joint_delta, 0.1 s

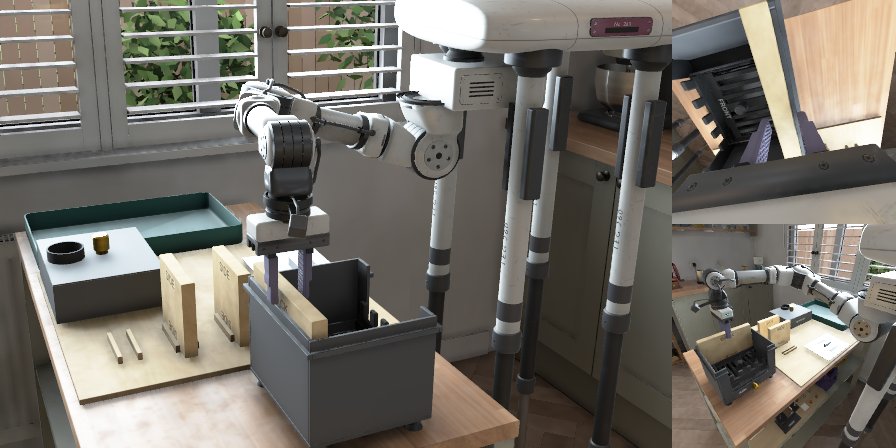R joints 1 107 -89 87 -74 92 -10, 644 385 209, 1 0 -100, 99 10 1, 38. Torso joints 622. Base. Camera 957 1464 711, -32 -89 -33, -94 33 1

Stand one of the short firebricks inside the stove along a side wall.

R499505504496505505498500
